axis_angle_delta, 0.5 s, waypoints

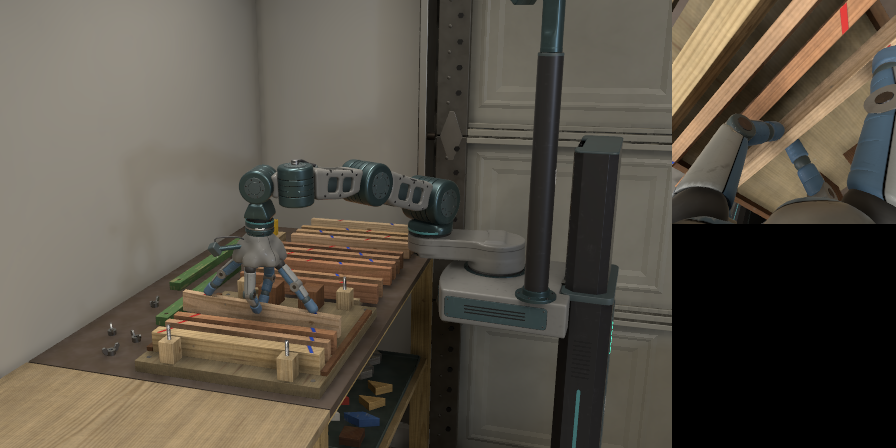R 467 473 93, 5 0 -100, 7 -100 1, 8, tips 0 -12 156, 119 0 142, 0 15 157, -119 0 143. Base. Camera -253 1741 679, 38 -88 -27, -92 -39 -1

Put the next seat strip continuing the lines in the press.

position: -0.5 0.0 -2.4; rotation: 0.02 1.00 0.05 2.4; gripper: 0.0; thumb: 0.0 2.4 -1.6; index: -0.6 0.0 0.5; middle: 0.0 -3.8 -3.1; ring: 0.7 0.0 0.5
base: 0.0 0.0 -0.1
